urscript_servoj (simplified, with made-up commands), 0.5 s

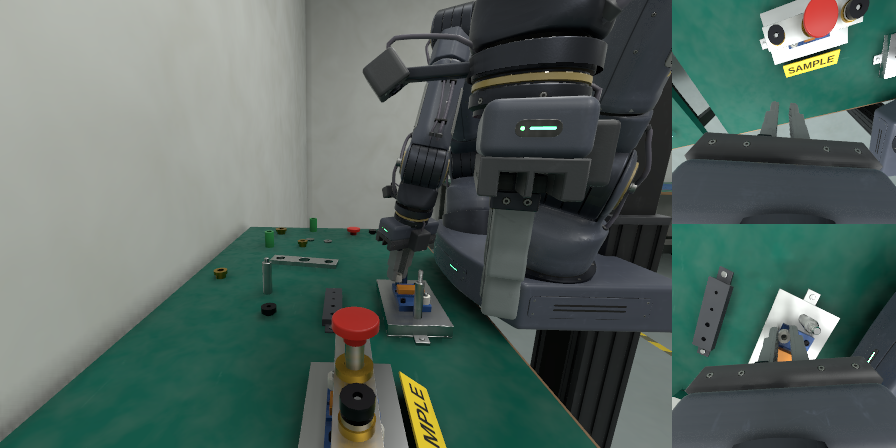R joints -64 56 -10 107 -22 43 135, 298 78 65, 12 -21 -97, -87 -50 0, 16. L joints 50 3 10 103 -18 62 -54, 302 486 217, 0 0 -100, -35 -94 0, 15. Torso joints 507. Base. Camera 413 696 314, 2 -97 -23, -100 -2 1
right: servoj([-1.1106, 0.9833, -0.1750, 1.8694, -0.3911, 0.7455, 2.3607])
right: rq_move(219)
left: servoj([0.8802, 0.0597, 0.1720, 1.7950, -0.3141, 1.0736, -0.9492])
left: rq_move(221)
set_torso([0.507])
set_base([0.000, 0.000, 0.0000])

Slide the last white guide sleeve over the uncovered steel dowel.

right: servoj([-1.1096, 1.0170, -0.1812, 1.8695, -0.3943, 0.7116, 2.3682])
right: rq_move(255)
set_base([0.000, 0.000, 0.0001])
